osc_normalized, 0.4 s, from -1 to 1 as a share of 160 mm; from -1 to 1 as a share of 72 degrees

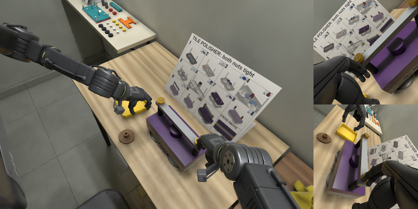R 464 -145 194, 1 -2 -100, 45 89 -1, 42, tips 13 12 104, 20 67 106, 6 67 105, -8 34 54, -18 33 48. L 421 133 159, 1 0 -100, -99 11 -1, 43, tips 13 -11 105, 20 -67 106, 6 -67 106, -8 -34 53, -18 -33 48. Base. Camera 213 -239 724, 38 49 -79, 80 -60 0

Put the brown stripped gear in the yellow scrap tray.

[-0.226, -0.317, -0.083, -0.001, 0.002, -0.388, -0.04, 0.000, 0.000, 0.000, 0.000, 0.000, 0.000, 0.000, 0.000, 0.000, 0.001, 0.002, 0.009, -0.002, 0.000, 0.007, -0.312, 0.071, -0.460, 0.000, 0.001, 0.082, -0.05, -0.001, -0.010, 0.000, 0.000, 0.000, 0.000, 0.000, 0.000, 0.000, 0.000, 0.000, 0.009, 0.005, 0.000, 0.006, 0.000, 0.000, 0.000]
